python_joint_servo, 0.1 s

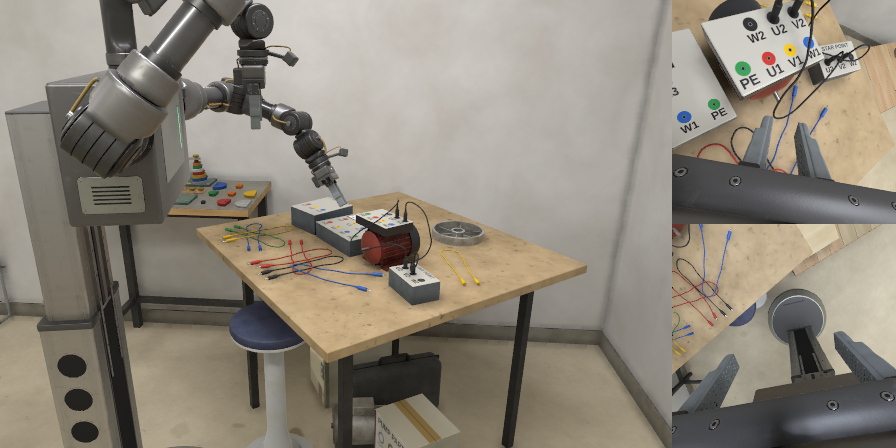R joints 139 -4 -87 109 -69 45 -147, 312 55 524, 0 0 -100, 0 -100 0, 110. L joints 83 72 -103 104 -36 -3 -73, 548 415 209, 47 -33 -82, -26 -94 23, 26. Torso joints 847. Base. Camera 367 -1183 709, 10 94 -34, 99 -10 0
right.servo_j([2.421, -0.074, -1.515, 1.895, -1.200, 0.781, -2.564])
right.gripper.move(0.110)
left.servo_j([1.453, 1.250, -1.796, 1.817, -0.636, -0.060, -1.278])
left.gripper.move(0.026)
torso.move(0.847)
base.move(0.000, 0.000, 0.000)

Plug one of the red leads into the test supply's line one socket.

right.servo_j([2.421, -0.075, -1.516, 1.894, -1.200, 0.780, -2.566])
left.servo_j([1.481, 1.246, -1.799, 1.870, -0.820, -0.049, -1.126])
